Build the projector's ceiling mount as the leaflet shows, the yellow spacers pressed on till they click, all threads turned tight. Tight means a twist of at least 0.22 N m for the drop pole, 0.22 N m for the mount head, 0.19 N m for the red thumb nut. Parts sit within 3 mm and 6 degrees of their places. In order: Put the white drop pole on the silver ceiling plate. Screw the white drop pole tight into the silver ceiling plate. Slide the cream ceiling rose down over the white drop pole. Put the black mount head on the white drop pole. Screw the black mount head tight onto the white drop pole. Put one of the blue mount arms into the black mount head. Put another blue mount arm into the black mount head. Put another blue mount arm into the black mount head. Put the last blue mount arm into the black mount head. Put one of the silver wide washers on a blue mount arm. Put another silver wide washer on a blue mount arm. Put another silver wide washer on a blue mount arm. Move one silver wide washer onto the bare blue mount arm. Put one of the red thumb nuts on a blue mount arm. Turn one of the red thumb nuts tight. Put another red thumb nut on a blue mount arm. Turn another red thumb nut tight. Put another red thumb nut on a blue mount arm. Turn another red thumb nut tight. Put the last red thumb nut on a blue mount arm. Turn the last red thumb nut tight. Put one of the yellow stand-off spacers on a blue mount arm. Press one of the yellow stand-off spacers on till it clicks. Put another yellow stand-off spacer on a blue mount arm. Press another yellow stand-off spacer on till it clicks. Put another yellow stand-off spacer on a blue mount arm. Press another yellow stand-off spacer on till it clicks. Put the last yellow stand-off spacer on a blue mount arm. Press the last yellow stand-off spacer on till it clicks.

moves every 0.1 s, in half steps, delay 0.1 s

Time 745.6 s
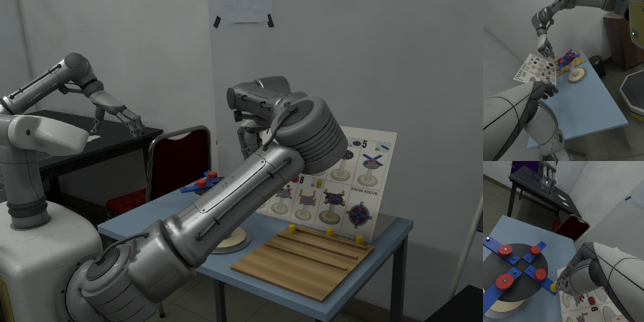C518 R503600552500600500462500592000t518545634i521555636m507547573r489545565e527553442 L398594608500600499407500537104t506535618i525364618m507363618r488362614e315578570

R547476486500494500500t498488499i497513500m500500506r500499506
R562508485500492500500t497483500i495518500m500500506r500499506
R566546486500488500500m500500504e524542498
R563582488500482500500i498508500m500500502e530556501
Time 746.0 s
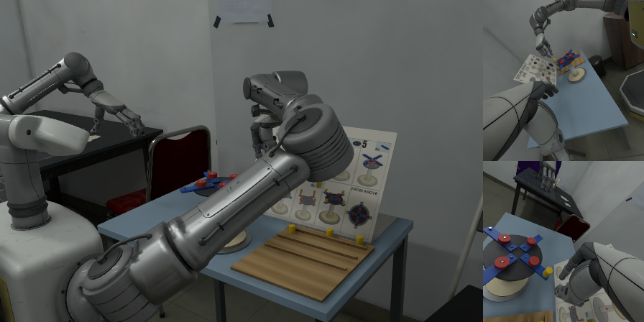C518 R513600550500600500457500590010t516532634i517569636m507547579r489543570e529556441 L398594608500600500407500537104t506535618i525364618m507363618r488362614e315577570

R553602489500480500500e532564505
R547612490500480500500e531572509
R539610489500482500500e525568510
R533602491500486500500e521564510
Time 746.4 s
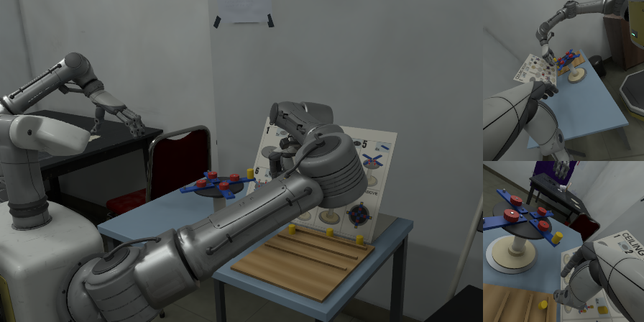C518 R524621548500600500445500583016t515528634i516574636m507547580r489543571e536568441 L398594608500600500407500537104t506535618i525364618m507363618r488362614e315578570

R525582492500490500500e515550509
R517560493
R507536495502498498500
hold
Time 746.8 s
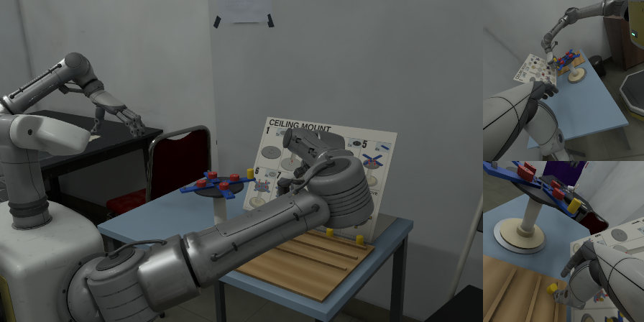C518 R529637547500600500440500580017t515528634i516574636m507547580r489543571e539578442 L398594608500600500407500537104t506535618i525364618m507363618r488362614e314577570

hold
R500498498500500500500
hold
hold
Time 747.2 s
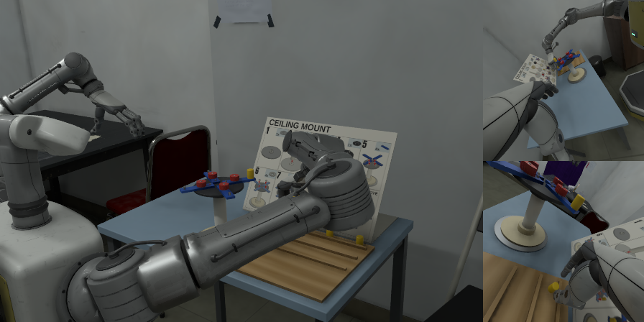C518 R529638547500600500440500580017t515528634i516574636m507547580r489543571e540579442 L398594608500600500407500537104t506535618i525364618m507363618r488362614e314577570

hold
hold
R502514496
R502530496
R502534496
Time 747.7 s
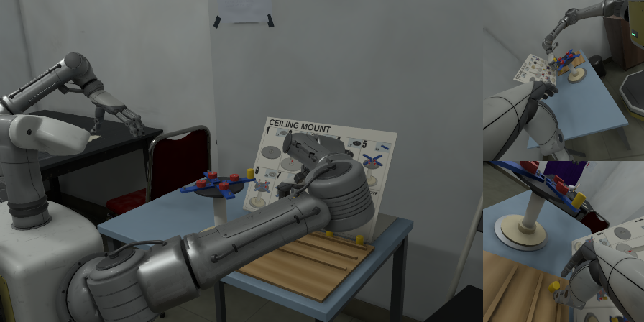C518 R529640547500600500440500580017t515528634i516574636m507547580r489543571e540580442 L398594608500600500407500537104t506535618i525364618m507363618r488362614e314577570

R500524496t500503500i500497500
R498512496t501506500i500494500
R498504498i500494500
R500500498t501504500i501494500
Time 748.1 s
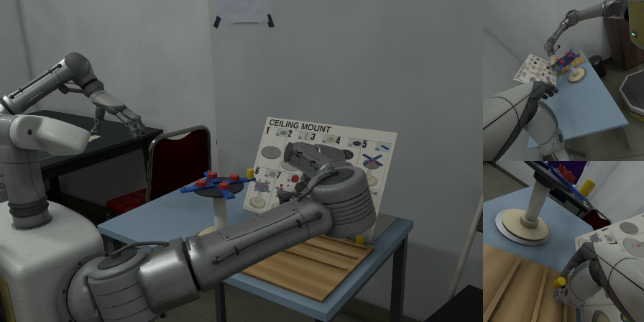C518 R529645547500600500440500580010t515532634i516570636m507547580r489543571e541583442 L398594608500600500407500537104t506535618i525364618m507363618r488362614e314577570

Rt501504500i501494500
Rt501504500i501494500
Rt500502499i500496499
Rt500508497i501490496m500500498r500500499
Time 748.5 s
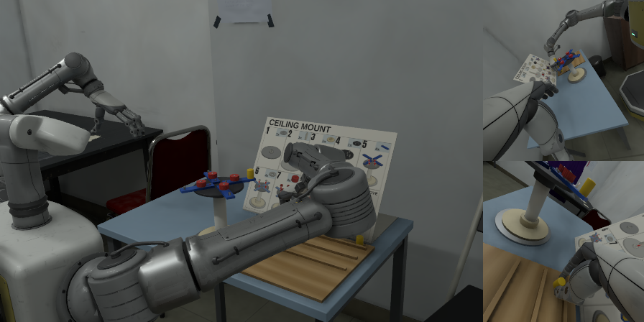C518 R529645547500600500440500580005t516535635i517565636m507547580r489543571e541583442 L398594608500600500407500537104t506535618i525364618m507363618r488362614e314577570

Rt501515495i502485494m500500496r500500497
Rt502518494i503484494
Rt502518494m500500497r500500497
Rt502517495m500500497r500500497
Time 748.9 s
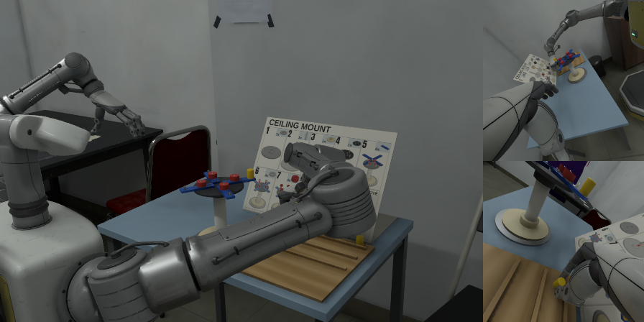C518 R529645547500600500440500580004t516535634i517563635m507547577r489543568e541583442 L398594608500600500407500537104t506535618i525364618m507363618r488362614e314577570

Rt501517495m500500497r500500497
Rt501517495m500500497r500500497
Rt501517495m500500497r500501497
R498494498t501517495m500500497r500501497
